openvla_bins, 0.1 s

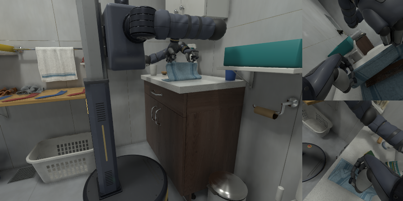R 136 -251 1006, 14 99 -3, -35 8 93, 0, tips 17 41 106, 19 54 107, 7 45 62, -10 43 56, -22 42 51. L 297 -262 1057, 19 97 -15, -32 20 92, 0, tips 18 -39 106, 19 -55 108, 7 -45 62, -10 -43 56, -22 -41 51. Base. Camera 1000, -3 -97 -26

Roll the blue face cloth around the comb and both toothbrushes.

129 128 124 131 128 129 0 128 128 128 128 128 128 128 128 128 128 128 128 128 128 128 129 128 125 131 127 129 0 128 128 128 128 128 128 128 128 128 128 128 128 128 128 128 128 128 128
